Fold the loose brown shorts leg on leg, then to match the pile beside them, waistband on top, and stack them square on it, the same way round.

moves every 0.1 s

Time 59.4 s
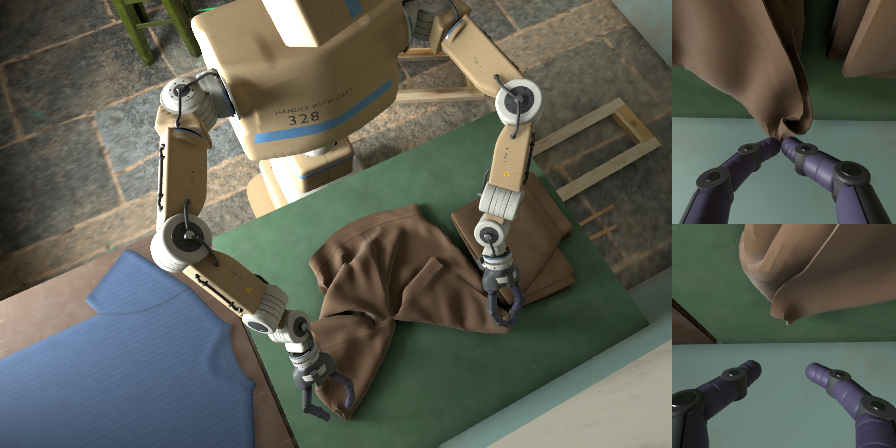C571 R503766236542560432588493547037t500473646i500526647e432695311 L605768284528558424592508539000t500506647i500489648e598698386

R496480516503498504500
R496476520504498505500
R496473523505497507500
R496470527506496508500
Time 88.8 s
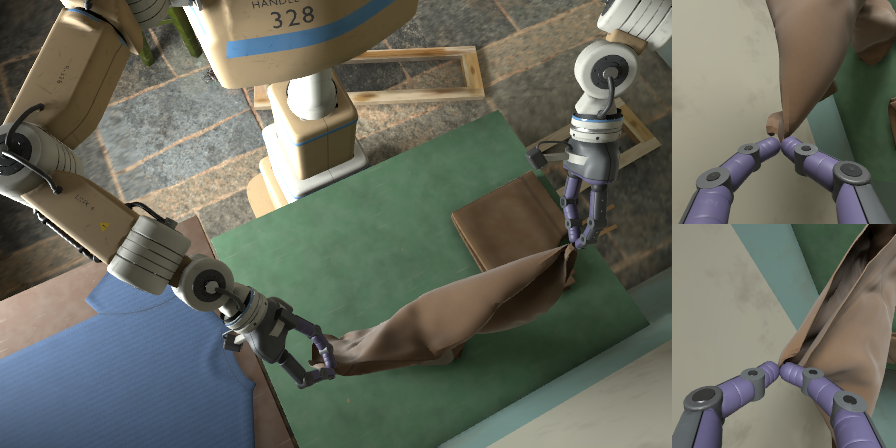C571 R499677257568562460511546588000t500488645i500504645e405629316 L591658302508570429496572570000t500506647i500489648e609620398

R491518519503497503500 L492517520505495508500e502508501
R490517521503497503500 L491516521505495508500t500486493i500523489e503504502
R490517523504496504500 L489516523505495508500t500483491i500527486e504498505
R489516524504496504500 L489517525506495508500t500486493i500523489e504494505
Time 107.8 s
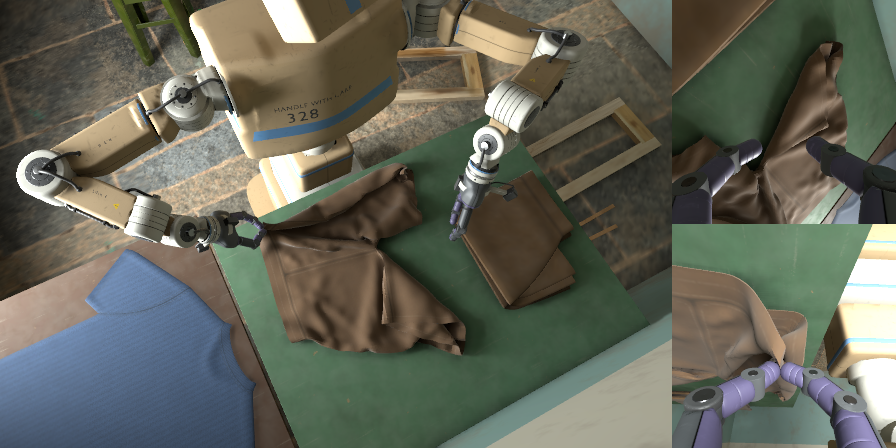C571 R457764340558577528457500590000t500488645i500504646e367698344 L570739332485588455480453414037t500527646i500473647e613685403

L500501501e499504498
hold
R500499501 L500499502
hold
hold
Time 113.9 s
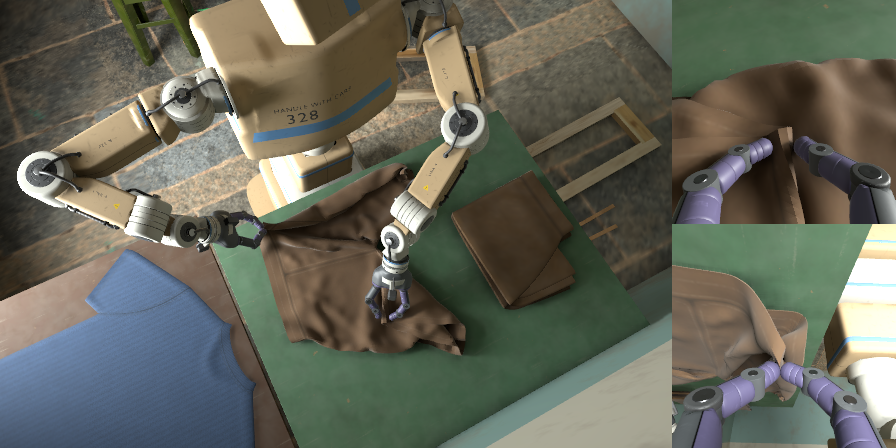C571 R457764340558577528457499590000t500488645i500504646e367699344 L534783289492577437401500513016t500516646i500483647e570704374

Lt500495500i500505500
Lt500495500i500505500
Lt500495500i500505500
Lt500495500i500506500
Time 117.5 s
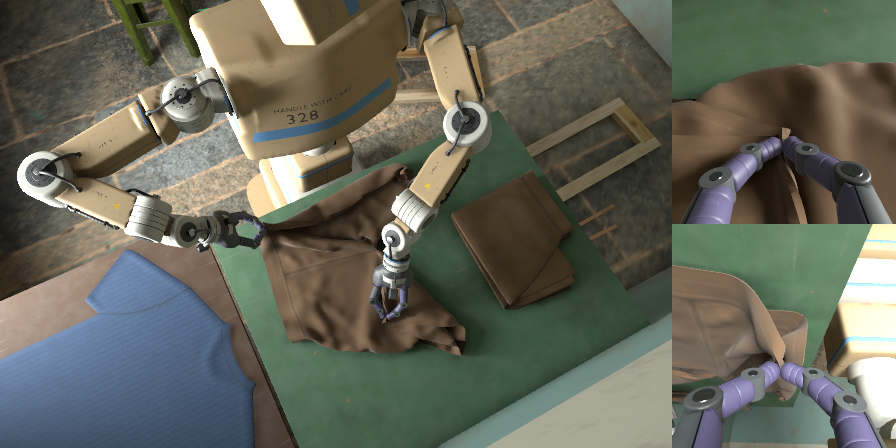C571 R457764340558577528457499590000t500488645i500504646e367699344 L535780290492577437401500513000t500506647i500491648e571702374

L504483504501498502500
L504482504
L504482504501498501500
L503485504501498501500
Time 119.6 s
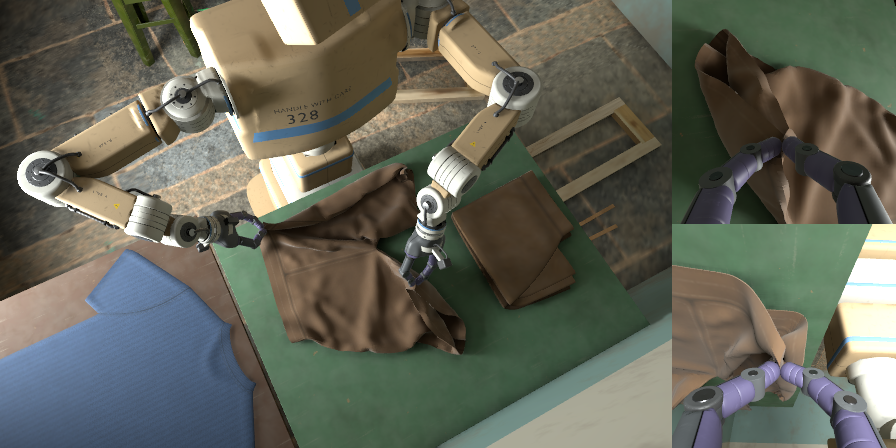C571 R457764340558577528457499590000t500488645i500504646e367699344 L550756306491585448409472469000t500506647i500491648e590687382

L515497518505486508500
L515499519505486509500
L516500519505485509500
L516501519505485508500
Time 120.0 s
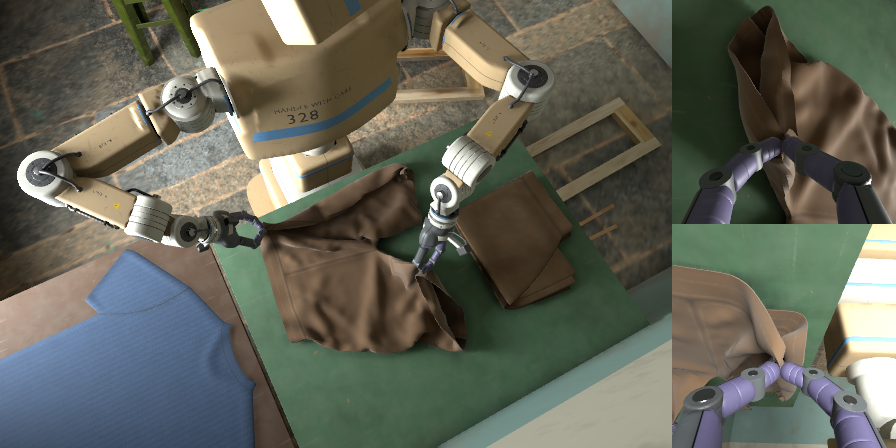C571 R457764340558577528457499590000t500488645i500504646e367699344 L557756314491588452423464448000t500506647i500491648e597688386

L515502518505486508500
L514503518505486508500
L514504519505485507500
L514504518504485507500
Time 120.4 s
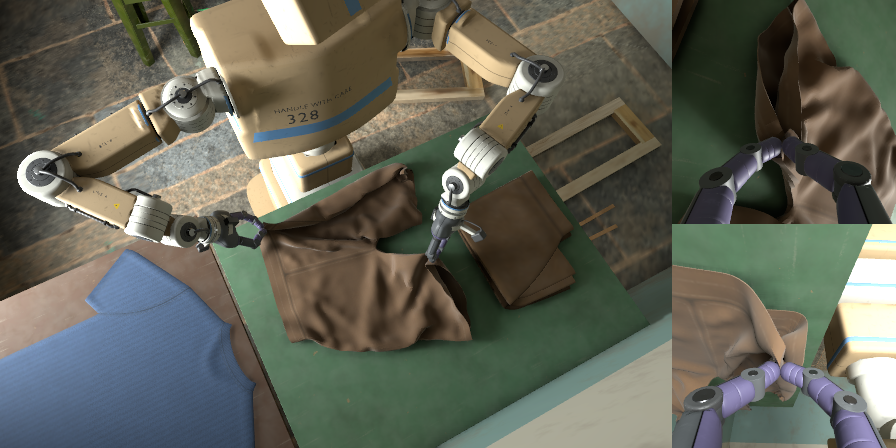C571 R457764340558577528457499590000t500488645i500504646e367699344 L563758321491590457441460430000t500506647i500491648e603690391

L514504518503484507500
L512505518503485506500
L511507518503485506500
L510508517503485506500
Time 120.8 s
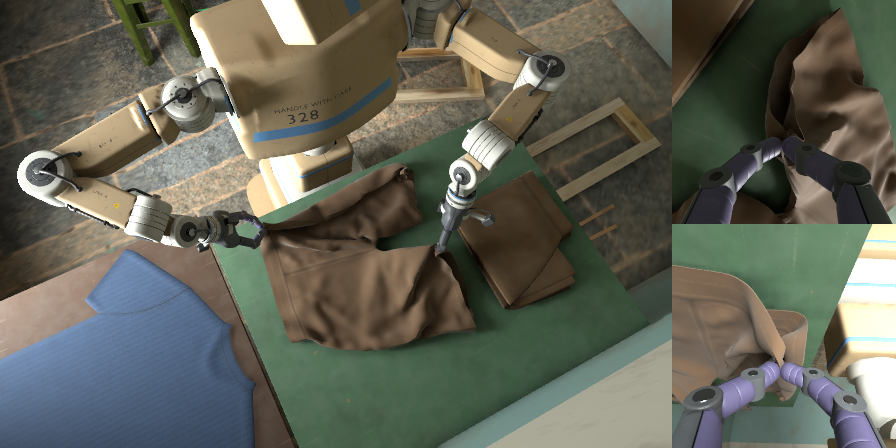C571 R457764340558577528457499590000t500488645i500504646e367699344 L568762329492591459463459417000t500506647i500491648e609693396

L509511517503485505500
L509515517502485504500
L508520517502485504500
L508522516502485504500
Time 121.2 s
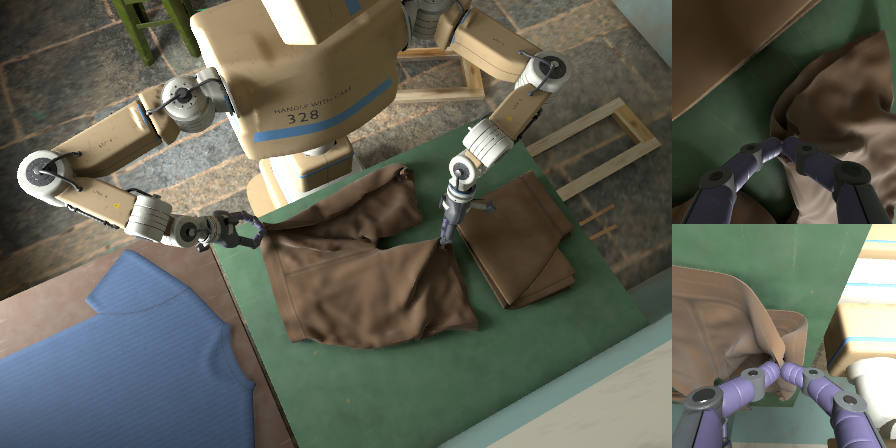C571 R457764340558577528457499590000t500488645i500504646e367699344 L572770335495592460486460409000t500506647i500491648e612698400

L507522515502487503500
L505519513502489502500
L503516510501491502500
L503513508500492501500e500505501
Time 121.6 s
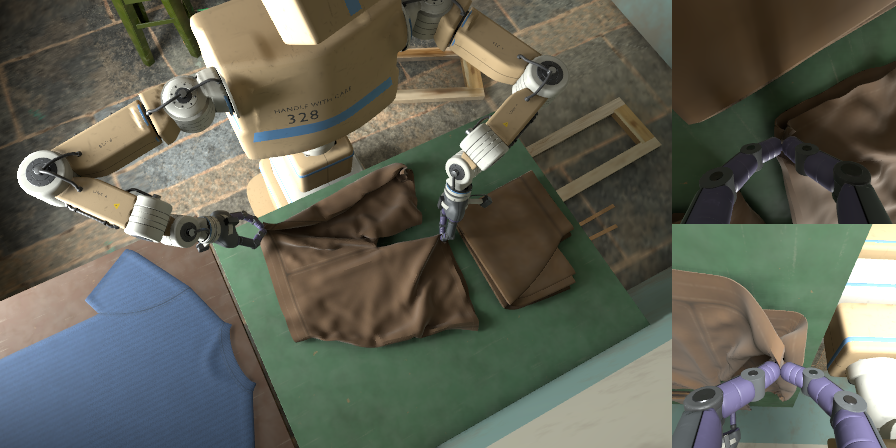C571 R457764340558577528457499590000t500488645i500504646e367699344 L574777340498592462501462408000t500506647i500491648e613703402

L502508506500495501500
L502504504500497501500
hold
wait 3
Lt500476485i500536476
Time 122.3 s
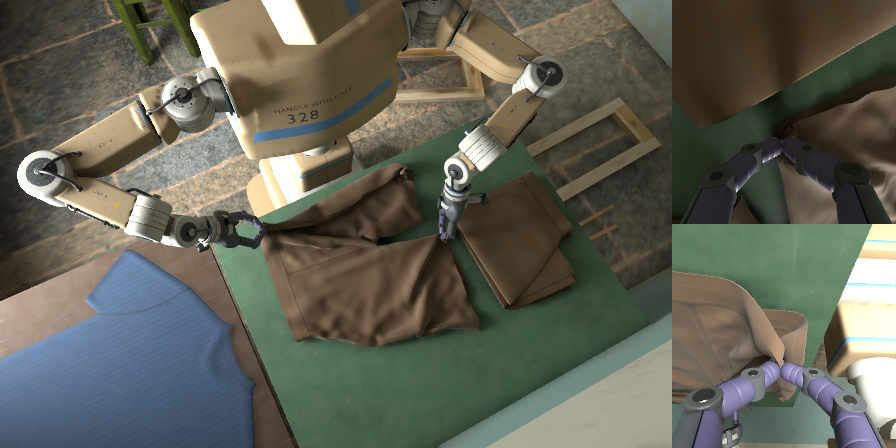C571 R457764340558577528457499590000t500488645i500504646e367699344 L574780341499592462507462408000t500506647i500491648e614704402

Lt500493493i500516489
Lt500513498i500492497
Lt500520499i500482499
Lt500521501i500478501
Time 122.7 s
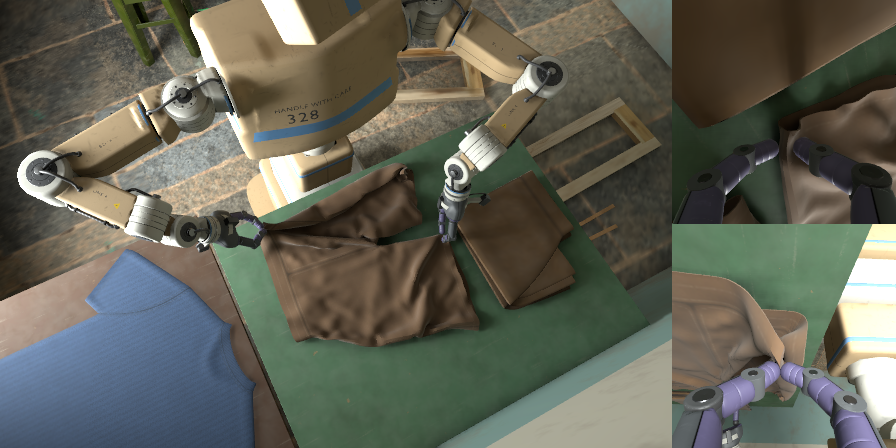C571 R457764340558577528457499590000t500488645i500504646e367699344 L574780341499592462507462408012t500516645i500488645e613704402

Lt500512501i500484502
Lt500503500i500494500
Li500499500
Lt500499500
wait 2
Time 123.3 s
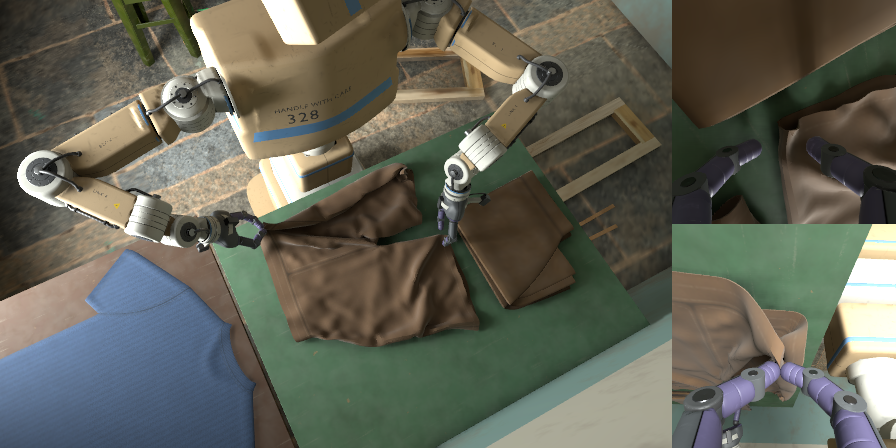C571 R457764340558577528457499590000t500488645i500504646e367699344 L574780341499592462507462408037t500527646i500473646e614704402

L500495502
L500490503501499501500
L501482505502499503500e501486501
L501476507503498504500e502476502
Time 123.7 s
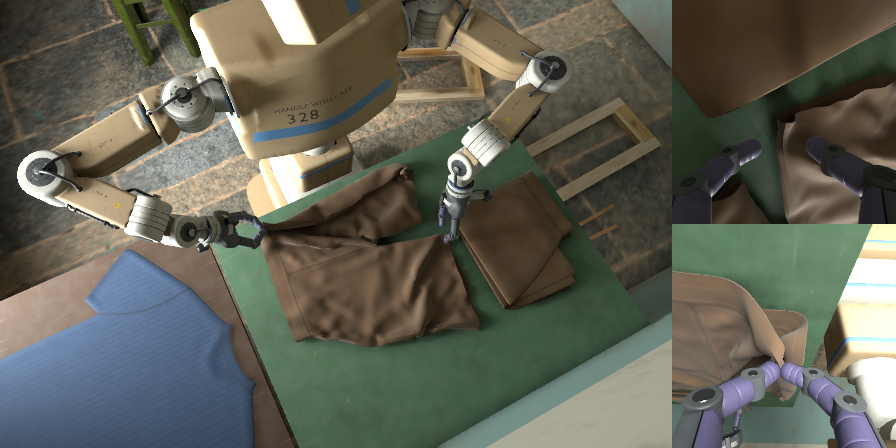C571 R457764340558577528457499590000t500488645i500504646e367699344 L574775342497593464509464407037t500527646i500473646e614701403

L500473510503497504500e503470503
L499474513504497505500e502475506
L498479515505497506500e502482507
L497483516505496506500e502484507
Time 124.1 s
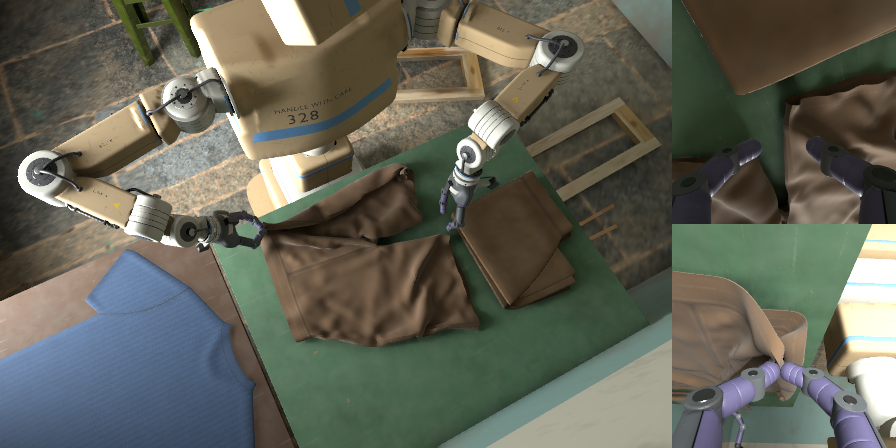C571 R457764340558577528457500590000t500488645i500504646e367699344 L574766347493595468515470406037t500527646i500473646e616690406

L495487519505495505500e504486508
L494489521505495505500e502489507
L493490524506495506500e503490509
L492490526506495506500e503487511
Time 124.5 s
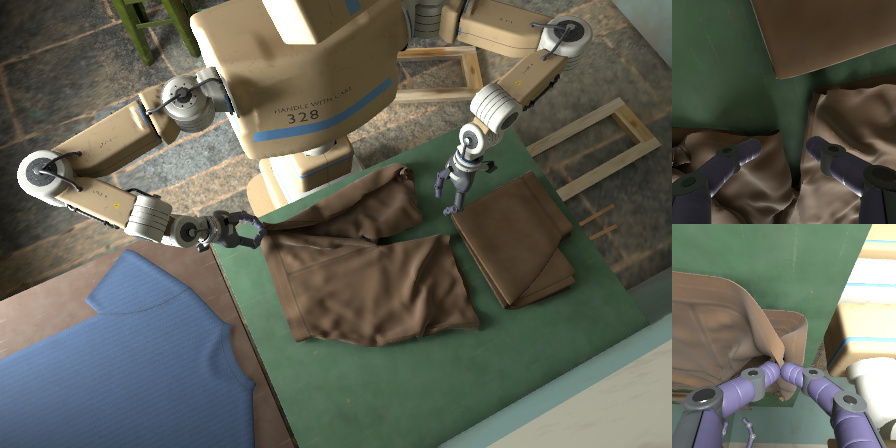C571 R457764340558577528457499590000t500488645i500504646e367699344 L570761357486596476526480406037t500527646i500473646e617685410

L490491529506495506500e502488511
L489493531506494505500
L488494533507493505500
L487494535507493505500
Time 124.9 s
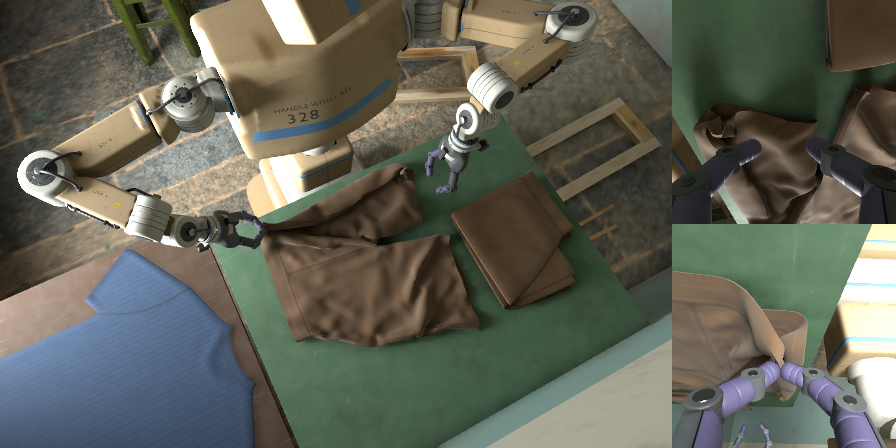C571 R457764340558577528457499590000t500488645i500504646e367699344 L565758371481597483536490407037t500527646i500473646e619681415

L487496533507494505500
L488498529506495504500
L491498522504496503500
L495498514503498502500
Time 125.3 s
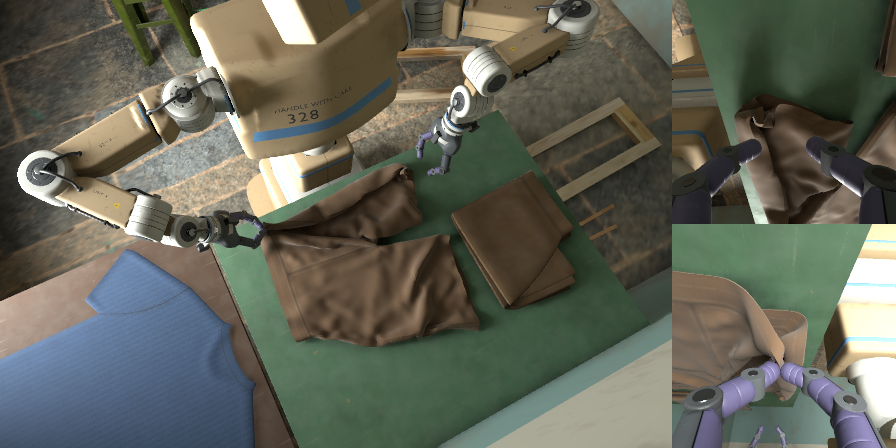C571 R457764340558577528457499590000t500488645i500504646e367699344 L561757382478597488543499410037t500527646i500473646e621681419

L497499508502499501500
hold
hold
hold
hold
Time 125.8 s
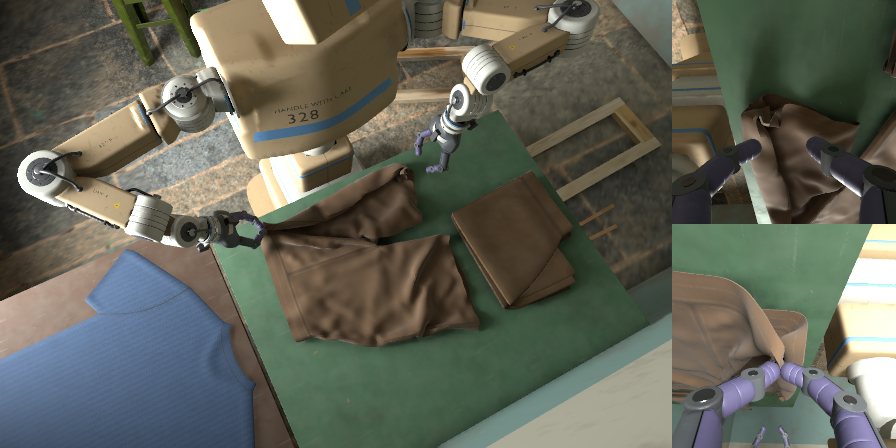C571 R457764340558577528457499590000t500488645i500504646e367699344 L560757383477597489543500410037t500527646i500473646e621680419

L497501501501500502500t500496500i500505500
L493504500502501505500
L488508500503501508500t500499500i500501500
L485512500504501511500t500494498i500510497
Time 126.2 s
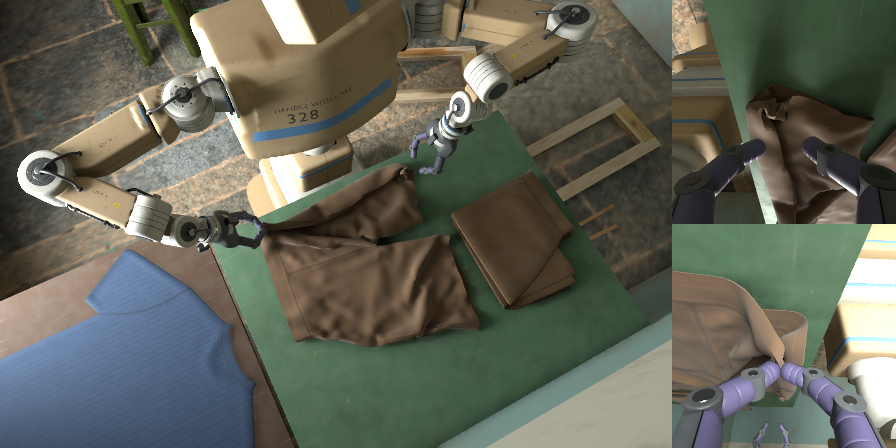C571 R457764340558577528457500590000t500488645i500504646e367699344 L556760382469595493542508410031t500524646i500477646e621684418

L483515500504501511500t500500501i500501500
L484516500503501510500t500494499i500510498
L485517500503501508500t500502501i500498501
L486518501502500506500t500501500i500497501
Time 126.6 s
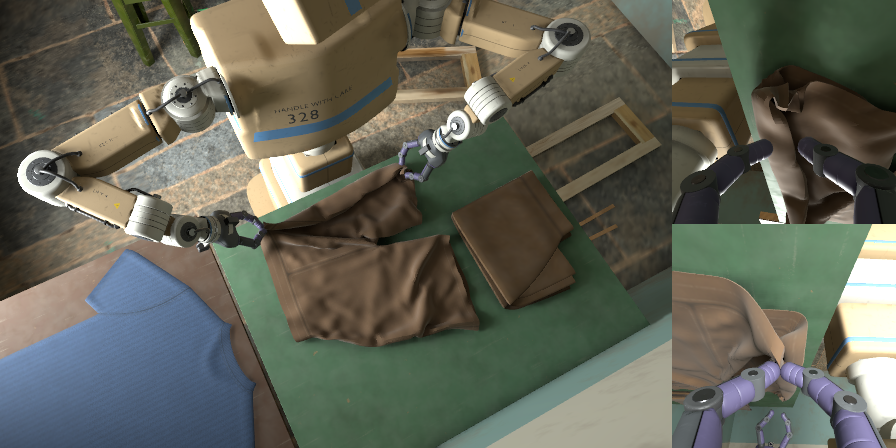C571 R457764340558577528457500590000t500488645i500504646e367699344 L549768382456590499539519410022t500521645i500482645e622693416

L487518501501500504500e497513492
L488518501i500497501
L490519501
L492519501
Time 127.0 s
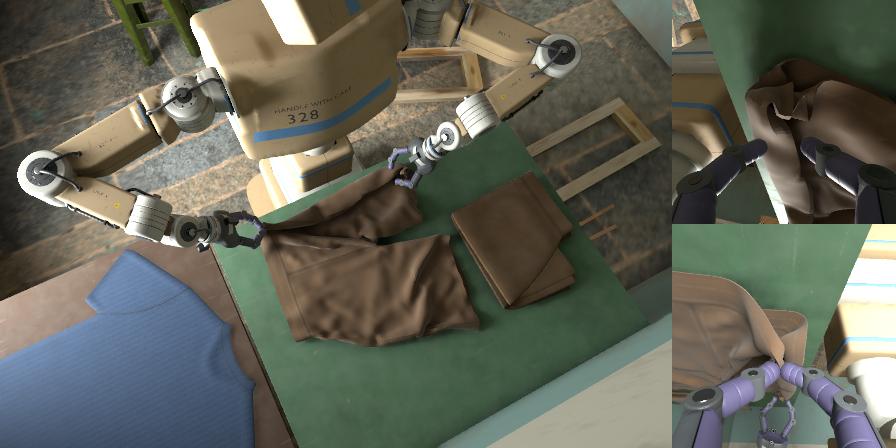C571 R457764340558577528457500590000t500488645i500504646e367699344 L544777382454589500538520410028t500522646i500478647e620699412

L494515501
L497509501
L499504501
hold
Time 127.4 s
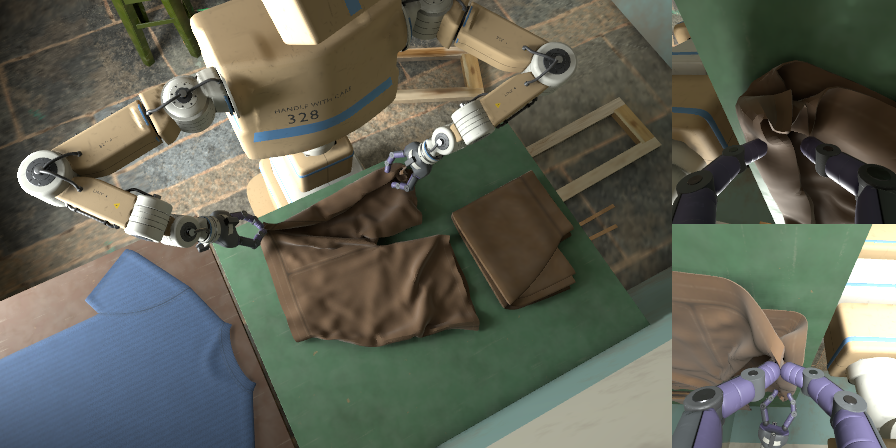C571 R457764340558577528457500590000t500488645i500504646e367699344 L543781382454589500538520410028t500522646i500478647e619702410

hold
Lt500496500i500505500
hold
Lt500496500i500505500
Lt500496500i500505500
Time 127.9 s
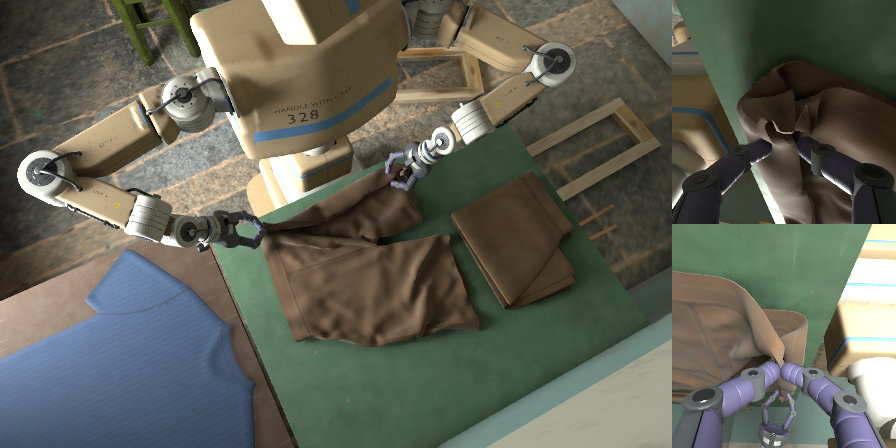C571 R457764340558577528457499590000t500488645i500504646e367699344 L543781382454589500538520410019t500518646i500483647e619702410

Lt500496500i500505500
Lt500496500i500505500
Lt500496500i500505500
Lt500496500i500506500
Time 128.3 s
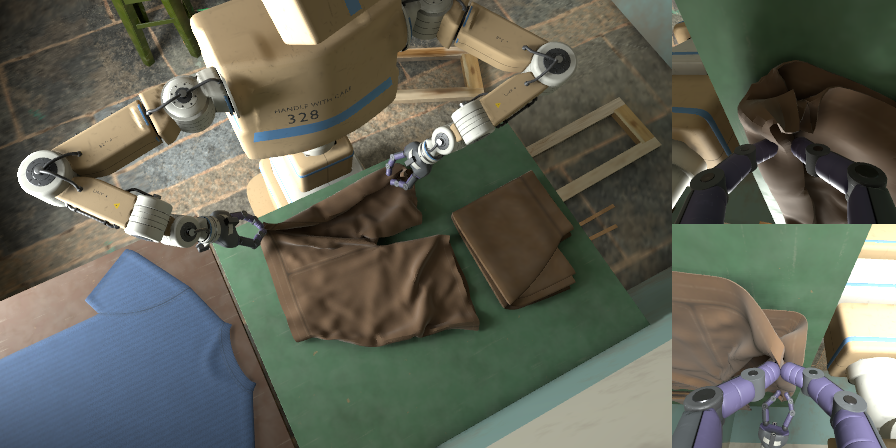C571 R457764340558577528457499590000t500488645i500504646e367699344 L543781382454589500538520410009t500514646i500488647e619702410

Lt500496501i500506500
Lt500496500i500506499
Lt500495500i500506500
Lt500494500i500506500
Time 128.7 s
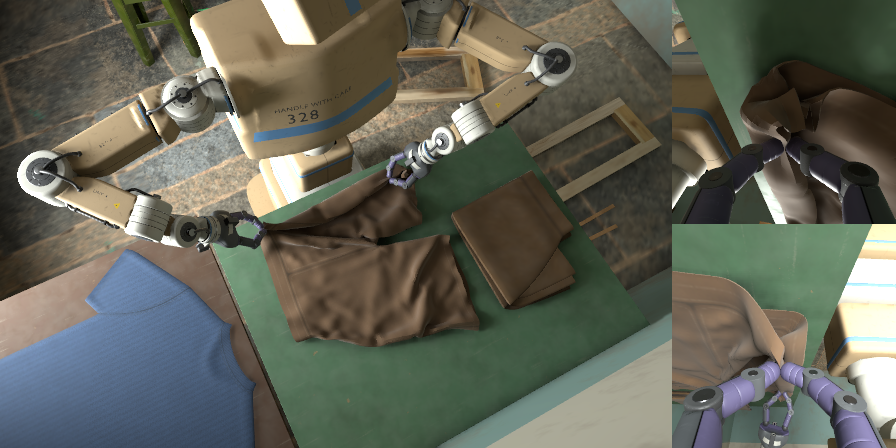C571 R457764340558577528457499590000t500488645i500504646e367699344 L543781382454589500538520410000t500510646i500493647e619702410

Li500506500
Lt500493499i500507499
Lt500492497i500512495
Lt500482491i500526486
Lt500473484i500538474
Lt500471482i500541471
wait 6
R500498501 L500497501
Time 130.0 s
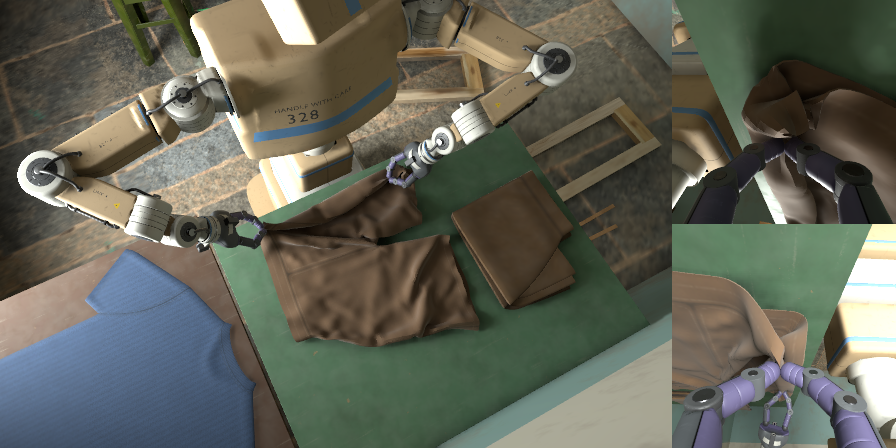C571 R457764340558577528457499590000t500488645i500504646e367699344 L543781382454589500539520410000t500508647i500493648e619702410

R501497500500501500500 L501494501
R501494498500502500500 L502489501
R501493497501502501500 L503485500499500500500
R502491496501503501500 L504480499498500500500
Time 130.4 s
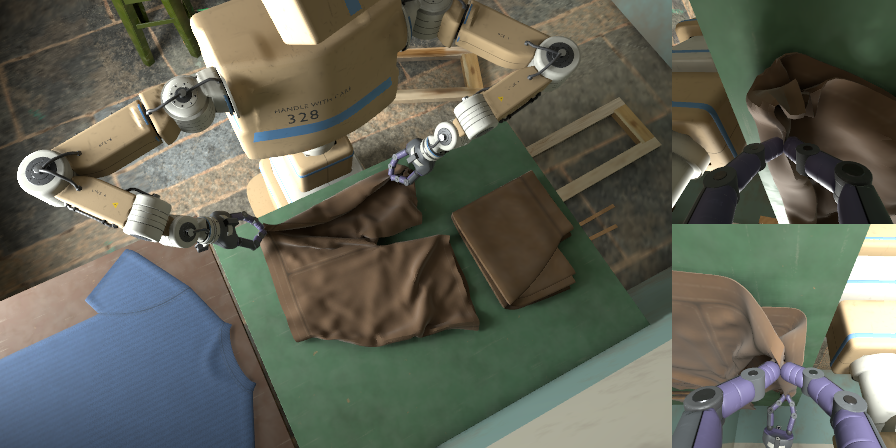C571 R457762338558577527459498591000t500488645i500504646e367699344 L543776382454589499539519410000t500507647i500493648e619700411

R503489495501504501500 L505477499
R503488494502505500500 L507474497498500499500
R503489494502505500500 L506473496498499499500
R503489493502505501500 L506472495498499499500
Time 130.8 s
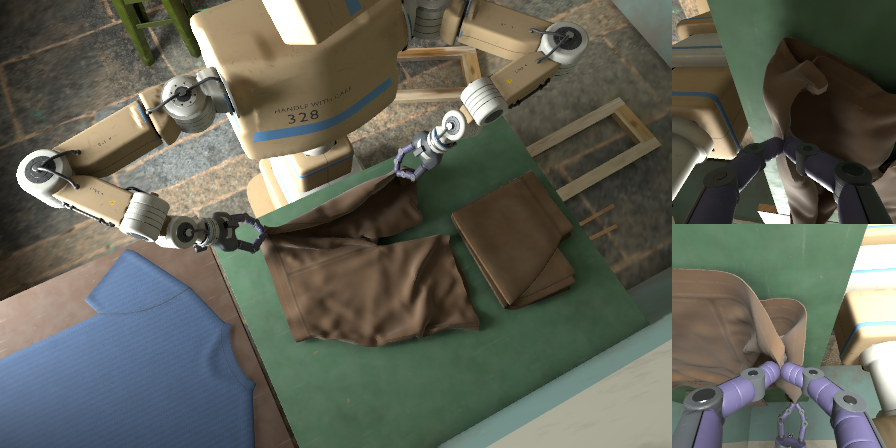C571 R458757335559576525466496594000t500488645i500504646e368698343 L546765380455589496540516410000t500507647i500493648e621693414

R503489492502505501500 L506472495498500499500
R503490492501505501500 L505474494498500499500e500480504
R503491492501505501500 L504475493498500499500
R503492492502505500500 L504475492498499498500
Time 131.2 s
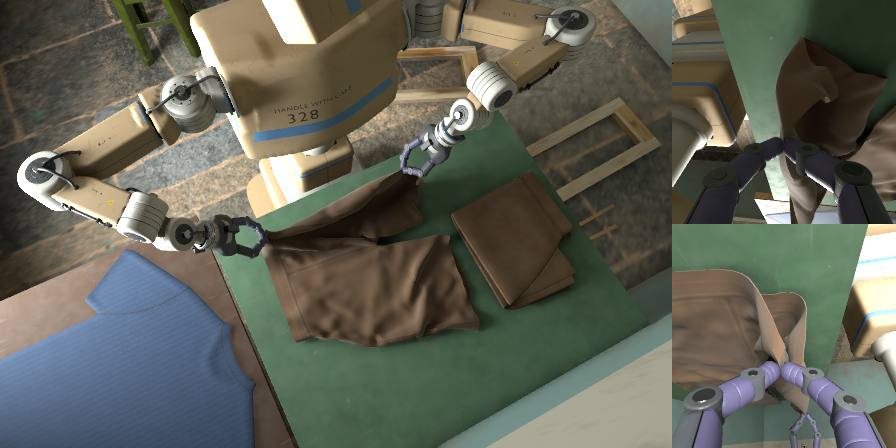C571 R460754331560577523473493596000t500488645i500504646e369697342 L548754376456590493541512409000t500507647i500493648e621685416

R503492491502505500500 L505475491497499498500
R503492490502506501500 L506475490497500498500
R503492491501506501500 L506476489497500498500
R504492491501505501500 L506477488497499498500
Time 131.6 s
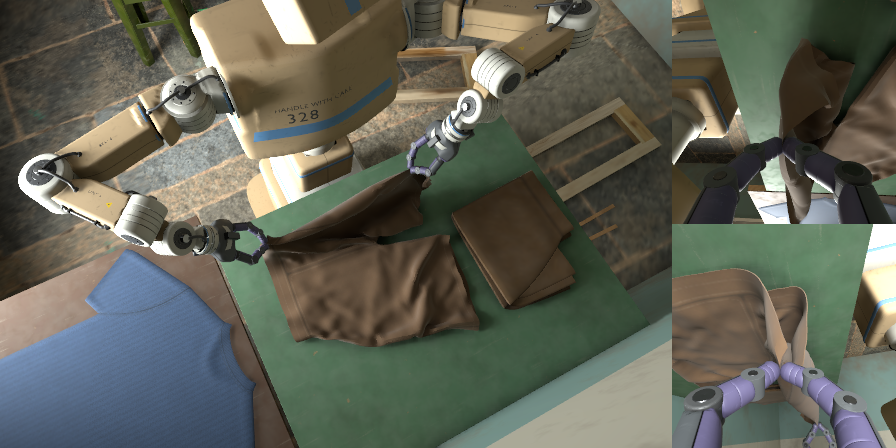C571 R461751326561577519482490598000t500488645i500504646e370697340 L551743371459591488542507409000t500506646i500494648e619678417

R504492491502505501500 L507477488497499498500
R504492490502506501500 L507476487497499497500
R503493489501506501500 L507476486497499497500
R503494489501506501500 L508477485496499497500
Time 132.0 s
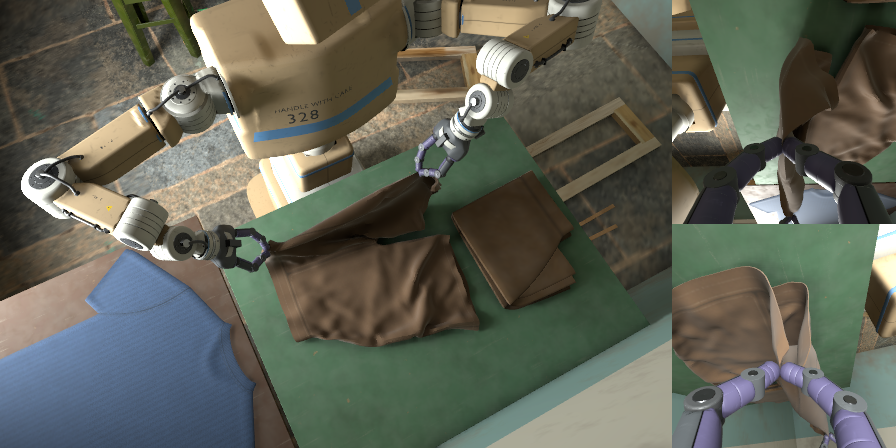C571 R463748321562577517490487599000t500488645i500504646e372697338 L554733364463591483543501410000t500506646i500493649e617672416

R503494490502506501500 L509478484496499497500
R504494490501506501500 L508480485496499497500
R504495490501505501500 L508481486497499496500
R503496492501505501500 L507483488497499497500
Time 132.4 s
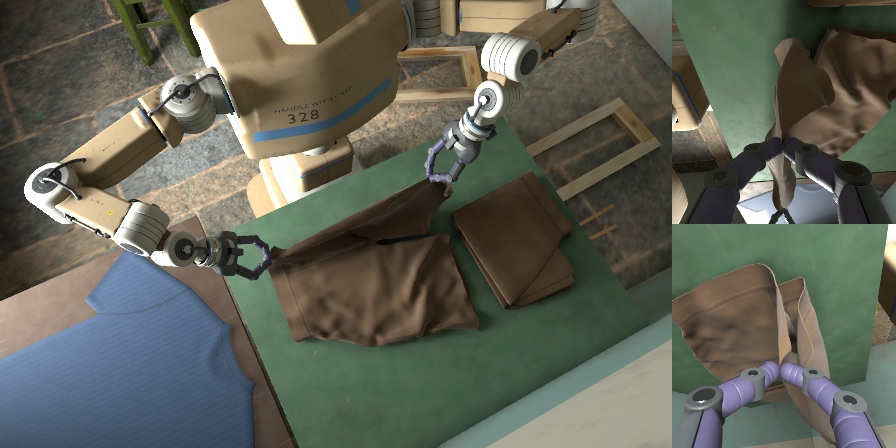C571 R464747316562577514498484599000t500488645i500504646e374697335 L557725357468592479544495410000t500506646i500493649e614667415

R501496494 L505487490497500498500e494490499
R501497496500502500500e502496498 L504491494e495491501
R501498498500502500500 L503494497499500499500e496493500
Le498496500
